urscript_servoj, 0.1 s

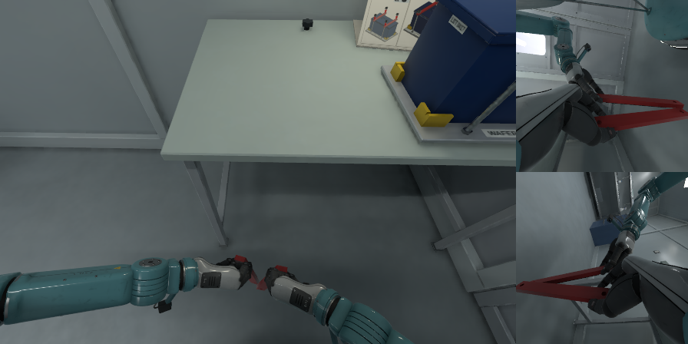R joints 7 33 -43 117 8 -18 -39, 403 -54 451, 61 13 -78, 13 95 27, 12, tips 17 28 125, 16 66 125, 6 45 62. L joints 58 47 -93 110 -4 -4 -7, 426 43 453, 55 -37 -75, 33 92 -21, 12, tips 16 -28 124, 15 -65 125, 6 -45 62. Torso joints 24. Base. Head 0 55. Camera 289 0 1055, 57 0 -82, 0 -100 0
servoj([0.1154, 0.5771, -0.7547, 2.0439, 0.1333, -0.3077, -0.6778]) # right
rq_move(223) # right
set_thumb([0.017, 0.028, 0.125]) # right
set_index([0.016, 0.066, 0.125]) # right
set_middle([0.006, 0.045, 0.062]) # right
servoj([1.0186, 0.8259, -1.6233, 1.9192, -0.0711, -0.0760, -0.1229]) # left
rq_move(223) # left
set_thumb([0.016, -0.028, 0.124]) # left
set_index([0.015, -0.065, 0.125]) # left
set_middle([0.006, -0.045, 0.062]) # left
set_torso([0.024])
set_base([0.000, 0.000, 0.0000])
set_head([-0.0004, 0.9586])

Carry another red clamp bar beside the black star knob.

servoj([0.1103, 0.5824, -0.7494, 2.0712, 0.1326, -0.3264, -0.6744]) # right
rq_move(255) # right
set_thumb([0.018, 0.044, 0.120]) # right
set_index([0.017, 0.051, 0.121]) # right
servoj([1.0332, 0.8371, -1.6316, 1.9467, -0.0648, -0.0906, -0.1196]) # left
rq_move(255) # left
set_thumb([0.016, -0.046, 0.119]) # left
set_index([0.017, -0.050, 0.120]) # left
